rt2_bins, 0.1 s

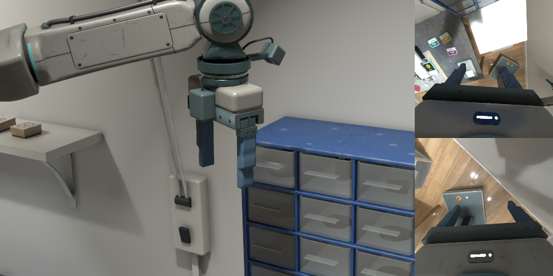R 359 -239 821, 0 0 -100, 0 -100 0, 110. L 400 596 1342, -2 5 -100, 38 -92 -6, 82. Camera 232 -236 1639, 16 94 -29, 98 -19 -5

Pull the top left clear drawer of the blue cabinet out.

0 128 128 128 128 128 128 0 137 143 122 130 128 140 65
